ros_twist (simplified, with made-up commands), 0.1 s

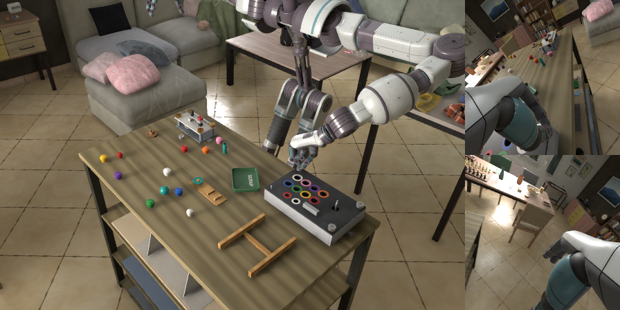R 417 -459 1313, 0 0 -100, 90 -44 -1, 119, tips 21 -14 152, 30 130 154, 6 130 155. L 457 460 973, -1 -2 -100, -52 86 -1, 0, tips 27 -47 152, 30 -62 151, 9 -56 78. Base. Camera 1390 1164 1862, -52 -61 -60, -76 65 0

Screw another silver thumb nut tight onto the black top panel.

right_twist: {linear: {x: 0.000, y: 0.000, z: 0.000}, angular: {x: 0.00, y: 0.00, z: 0.00}}
right_gripper: {position: 0.119}
right_thumb: {thumb_x: 0.000, thumb_y: 0.000, thumb_z: 0.000}
right_index: {index_x: 0.000, index_y: 0.000, index_z: 0.000}
right_middle: {middle_x: 0.000, middle_y: 0.000, middle_z: 0.000}
left_twist: {linear: {x: 0.017, y: 0.021, z: 0.006}, angular: {x: 0.05, y: -0.03, z: 0.03}}
left_gripper: {position: 0.000}
left_thumb: {thumb_x: -0.006, thumb_y: 0.016, thumb_z: 0.006}
left_index: {index_x: 0.001, index_y: -0.016, index_z: 0.006}
left_middle: {middle_x: 0.000, middle_y: 0.001, middle_z: 0.014}
cmd_vel: {linear: {x: 0.000, y: 0.000}, angular: {z: 0.00}}
